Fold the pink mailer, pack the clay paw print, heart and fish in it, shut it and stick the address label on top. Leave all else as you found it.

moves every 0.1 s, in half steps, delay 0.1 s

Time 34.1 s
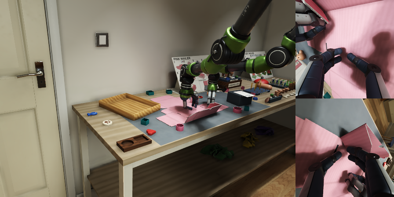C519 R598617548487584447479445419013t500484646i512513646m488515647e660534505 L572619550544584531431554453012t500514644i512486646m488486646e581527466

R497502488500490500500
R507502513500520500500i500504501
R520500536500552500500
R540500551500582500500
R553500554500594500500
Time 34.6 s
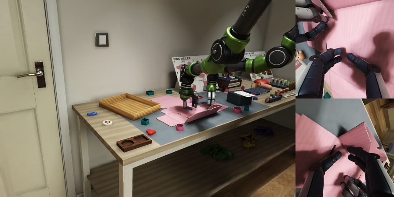C519 R598617547487584447480445419014t500484646i512515647m488515647e660535505 L572619550544584532431554453011t500514644i512486646m488486646e581527466

R544500540500574500500 Lt500530506
R526500522502544499500
Ri500499500
Ri500498500
hold
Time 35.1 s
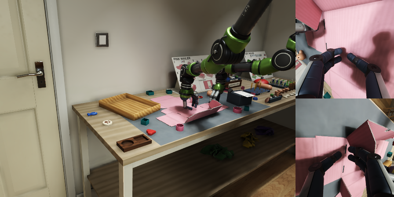C519 R605617554466584458447446435014t500484646i512516647m488515647e667537502 L572619550544584532431554453011t500514645i512486646m488486646e581527466

hold
R520464507500526500500t500496500i500504500m500504500 L499492496499496498500
R535430514500552500500t500490500i500510500m500510500 L491464496499488498500
R514412513499570498500t500491500 L460454482503478495500t500529505
R473412507501576498500 L428458461506468492500
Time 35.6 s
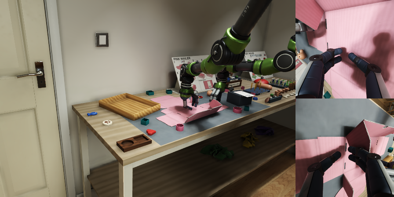C519 R607613556461584462440446441020t500480646i512518647m488518647e670539500 L571617550544584532432555451019t500522648i512486646m488486646e581528464

R433420505503578495500 L402466443510460489500t500509500
R412430504502574493500 L391468438512456489500t500490498
R408450489501554496500 L386470437512456491500t500477496
R413472469 L387472439512456491500t500477496
R419490451 L389474438513456493500t500484497
